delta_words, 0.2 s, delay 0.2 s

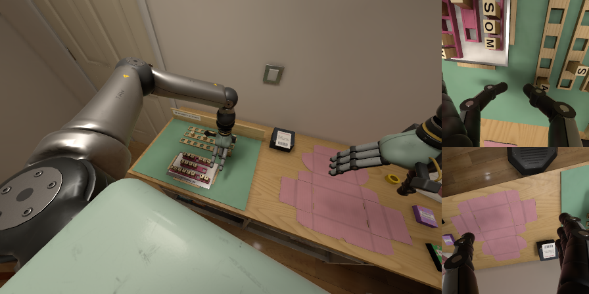R 366 338 163, 0 100 0, -88 0 47, 126, tips 0 -75 145, 23 74 147, 0 74 147, -23 74 147. L 12 622 431, -3 100 -8, 34 9 94, 23, tips 0 21 145, 23 -103 129, 0 -20 146, -23 -102 129. Base. Head 28 53. Camera 713, 0 80 60, 100 0 0

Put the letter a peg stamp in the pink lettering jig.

R right 0 tipaway 0 L right 32 down 11 away 46 tipaway 0t500500500i500500500m500500500r500501500 B500500500
